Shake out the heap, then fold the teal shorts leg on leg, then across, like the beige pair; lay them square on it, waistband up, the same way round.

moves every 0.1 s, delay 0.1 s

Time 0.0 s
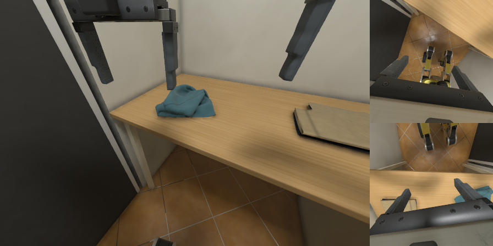C538 R548515288500600500403500522110e599478240 L481521302500600500598500478110e413482283 E513538

hold
E490502
E464506
E432511
E408515
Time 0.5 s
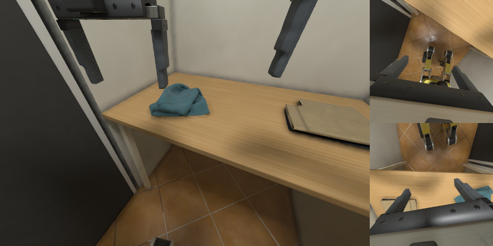C539 R543515292500600500401500514110e598478248 L475521300500600500599500486110e409482275 E508539

E402516
E417513
E448508
hold
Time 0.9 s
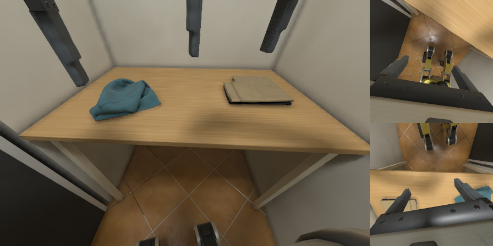C543 R516513304500600500403500475110e583476284 L449520285500600500597500525110e397480237 E486543

hold
hold
hold
hold
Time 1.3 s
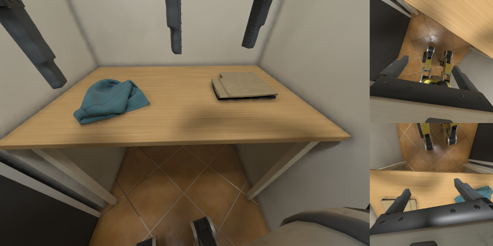C543 R512513304500600500405500470110e580476288 L446520282500600500595500530110e397480232 E483543

hold
hold
R500497500e500497500 L500497500e500497500
R500492500e500492500 L500492500e500492500
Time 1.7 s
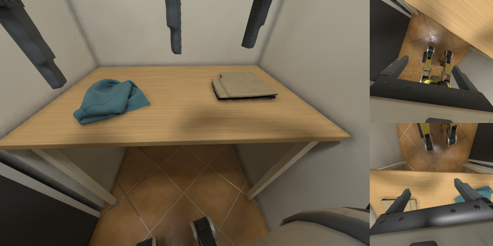C543 R512513304500600500405500470110e580476288 L446520282500600500595500530110e397480232 E483543

R500486500e500486500 L500486500e500486500
R500481500e500481500 L500481500e500481500
R500477500e500479500 L500477500e500479500
R500474500e499478499 L500474500e501478500
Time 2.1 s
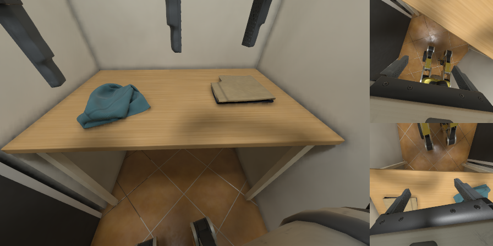C543 R512513304500600500405500470110e580477288 L446519282500600500595500530110e397481232 E483543

R500476500e499479500 L500476500e501479500
R500479500e500480500 L500479500e500480500
R500481500e500480500 L500481500e500480500
R500480500e500480500 L500480500e500480500
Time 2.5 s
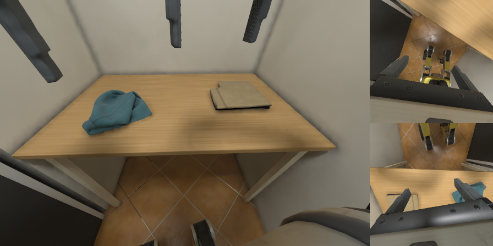C543 R512511304500600500405500470110e580477288 L446518282500600500595500530110e398481232 E483543

R500481500e500480500 L500481500e500480500
R500480500e500480500 L500480500e500480500
R500481500e500480500 L500481500e500480500
R500480500e500480500 L501480500e500480500
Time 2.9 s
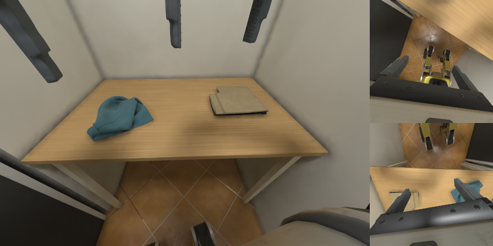C543 R512511304500600500405500470110e580476288 L446518282500600500595500530110e398480232 E483543

R500480500e500480500 L500480500e500480500
R500480500e500480500 L500480500e500480500
R500480500e500480500 L500481500e500480500
R500481500e500480500 L500481500e500480500
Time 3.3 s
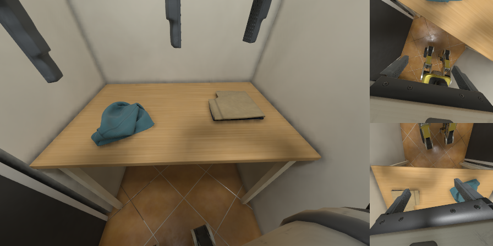C543 R512511304500600500405500470110e580477288 L446518282500600500595500530110e398481232 E483543

R500481500e500480500 L500481500e500480500
R500480500e500480500 L500480500e500480500
R500480500e500480500 L500480500e500480500
R500481500e501481501 L500481500e499481500
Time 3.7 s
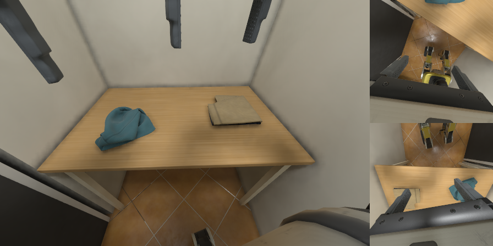C543 R512512304500600500405500470110e580477288 L446518282500600500595500530110e398481232 E483543

R500485500e502481501 L500485500e498481500
R500490500e502485501 L500490500e498485500
Re501493500 L500495500
hold
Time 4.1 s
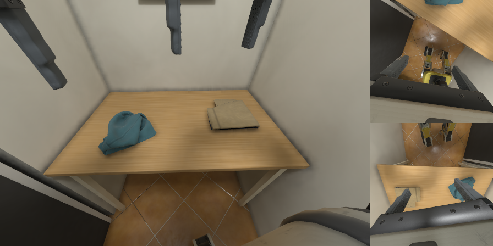C543 R512514304500600500405500470110e580477288 L446520282500600500595500530110e397480232 E483543

hold
L500499500
R500499500
hold
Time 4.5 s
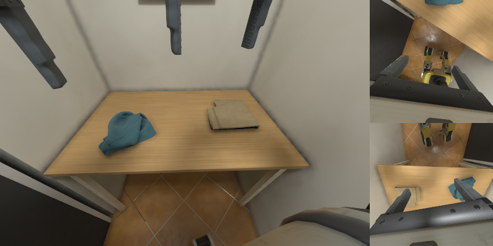C543 R512513304500600500405500470110e580476288 L446520282500600500595500530110e397480232 E483543

E512500
E537500
E571500
E603500
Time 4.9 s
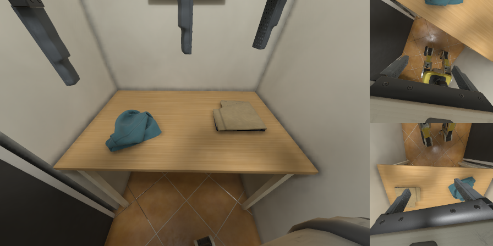C543 R516513304500600500403500475110e583476284 L449520285500600500597500525110e397480237 E486543

E627500
E639500
E637500
E622500
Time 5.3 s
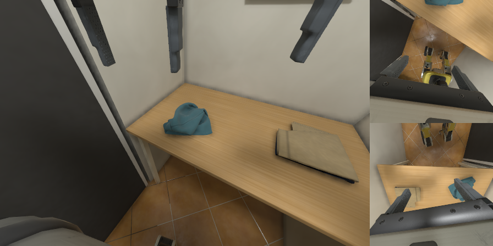C543 R550513287500600500403500525110e600476238 L483520303500600500597500476110e414480286 E514543

E595500
E560500
hold
hold
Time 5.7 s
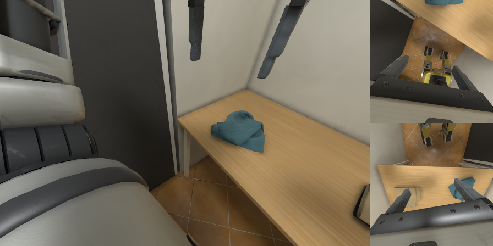C543 R571513258500600500425500566110e593476192 L519519303500600500575500434110e450480319 E542543

hold
hold
hold
hold
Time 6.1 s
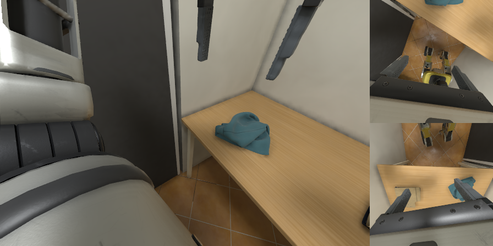C543 R572513257500600500427500568110e592476190 L520519303500600500573500432110e452480320 E543543

hold
B507500500
B521500500
B537500500
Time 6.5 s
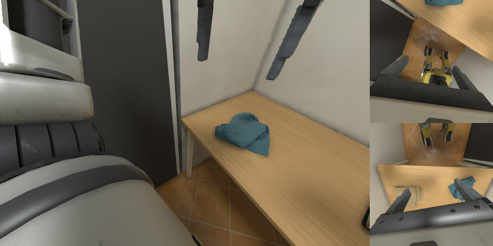C543 R572513257500600501427500568110e592476189 L520519303501600500573500432110e452480320 E543543

B547500500
B550500500
B545500499
B533500499
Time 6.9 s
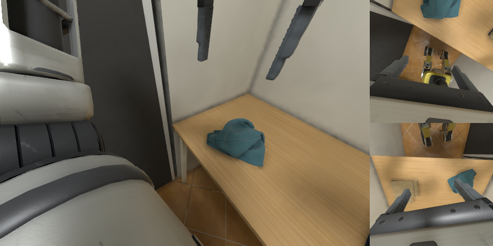C543 R572513257500600500427500568110e592476189 L520520303500600500573500432110e451480320 E543543

B516500500
B507500494
B511500479
B523499461
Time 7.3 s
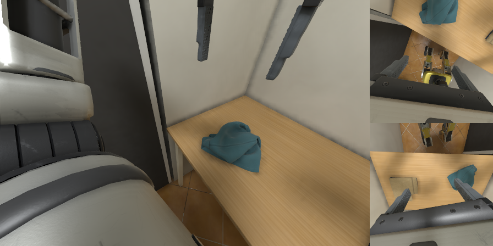C543 R572513257500600500427500568110e592476190 L520519303500600500573500432110e452480320 E543543

R504502502 B533498447
R504501501 L504501502 B537498441
B536498443
B530499452
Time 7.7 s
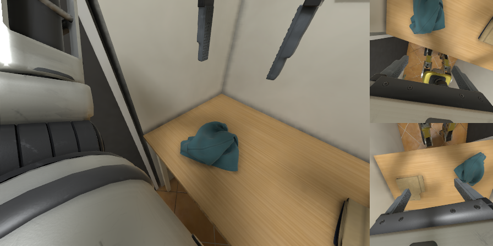C543 R572513256500600500427500568110e591476190 L520519303500600500574500432110e448480317 E543543

R499500500 B520500467
B509500486
R497499499 L497500499
hold
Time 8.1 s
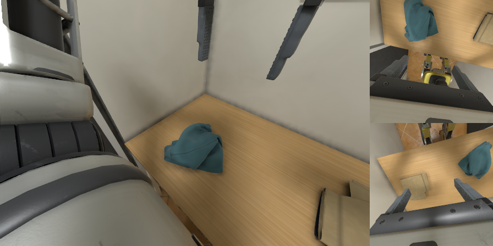C543 R572513257500600500427500568110e592476189 L520520303500600500574500432110e451480320 E543543

L499500500
hold
hold
hold
